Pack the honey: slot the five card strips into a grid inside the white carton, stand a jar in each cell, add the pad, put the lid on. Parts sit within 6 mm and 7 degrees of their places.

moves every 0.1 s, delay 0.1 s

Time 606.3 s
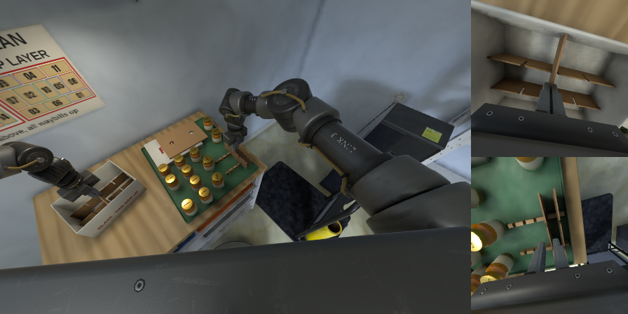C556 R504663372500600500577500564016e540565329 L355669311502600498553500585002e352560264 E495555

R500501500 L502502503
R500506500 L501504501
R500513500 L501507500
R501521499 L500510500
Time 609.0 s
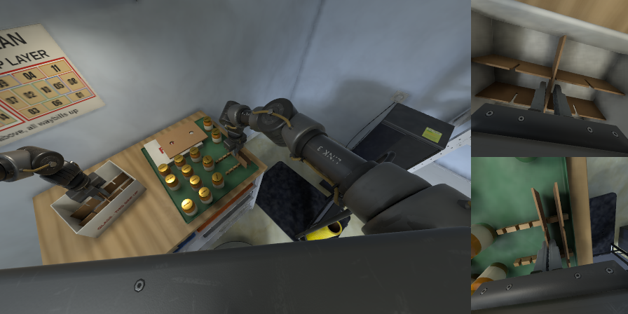C556 R504672372500600500577500564002e536573326 L356673312502600499553500585016e353563266 E495555

R500459499 L503455500501501499500
R499451498499501501500 L508449502502501497500
R497450496497501504500 L515451504504502495509
R491455493494502509500 L528460510508504490500
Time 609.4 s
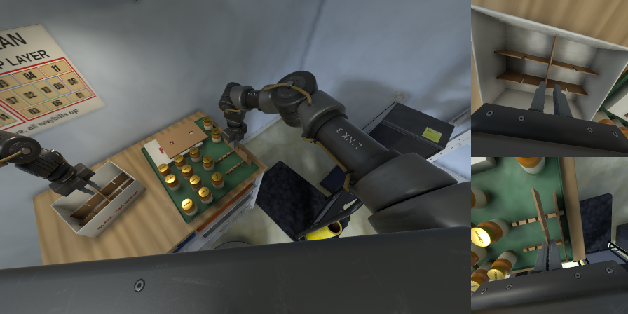C556 R503653371497600499577503564002e544557331 L359653313505600502554495584016e349554258 E495555

R486461490490503514500 L541470515512506486500
R482474488488503519500 L551481517514507482500
R479484487487503522500 L555486519516507480500
R478490486486504523500 L558487520517508479500
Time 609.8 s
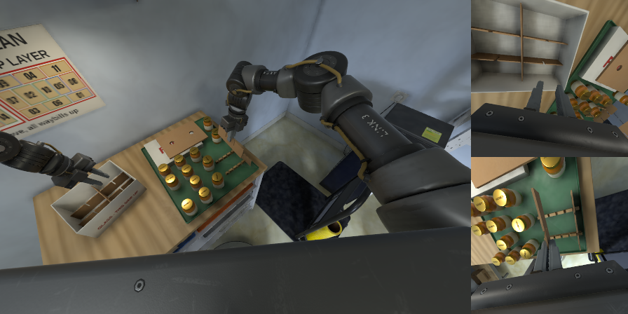C556 R497641367476596486576527559002e552552333 L376644319526595518557470577025e347554252 E495555

R478491486486504523500 L558486520518508479500
R478490486486504523500 L559485519518508479500e499506496
R479489487486504523500 L558485518518508479500e501507502
R479489487486504523500 L558484519518508479500e503512509
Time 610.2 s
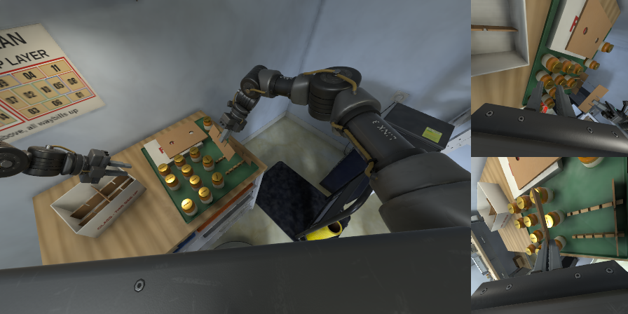C556 R487635361446579471565561546002e563559334 L401638327555576535551437558025e347556248 E495555

R480489487486504523500 L557485518518508479500e504515513
R480489487486504523500 L557485517519508478500e507520520
R480488488486504523500 L556484516518507479500
R481487489486504523500 L555483516518507479500
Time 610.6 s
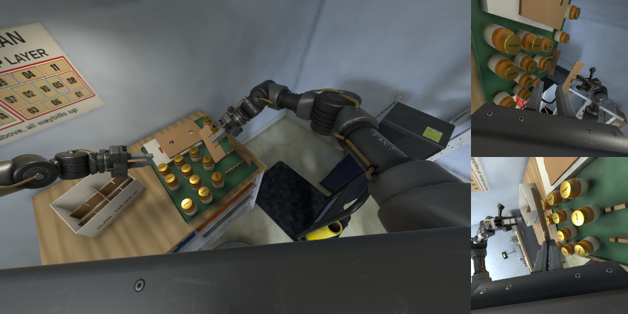C556 R477629355420545461538589525002e571576331 L428630336580541544530409529025e350564257 E495555

R482488488487504522500 L554484515517507479500
R483488489487504522500 L548486513516507481500
R485489491488504520500 L539488510513506485500
R489492492491503515500 L529492507510504489500
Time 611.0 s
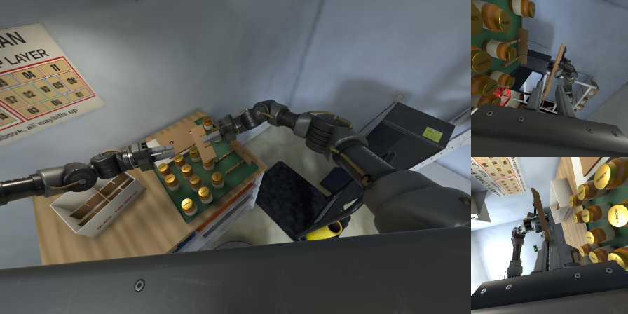C556 R471624351410515460513599508002e572588327 L446624341591512541509401508025e355575266 E495555

R492494494494502510500 L519495504507502492500e512515514
R496497497497501505500 L509498501
hold
R500500500 L500499500
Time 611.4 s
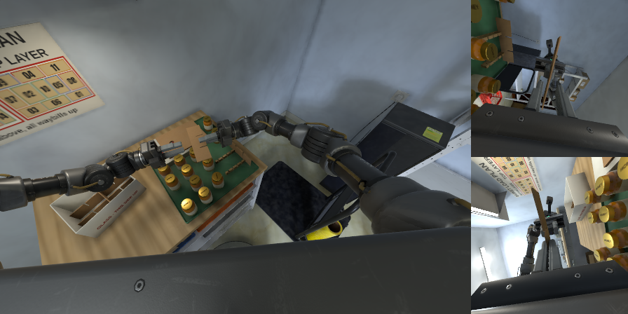C556 R468622349408500462500600500002e571596324 L453622343592500539500400500025e360581272 E495555

hold
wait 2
L507500503500501500500
L515500507
L522500511500501500500
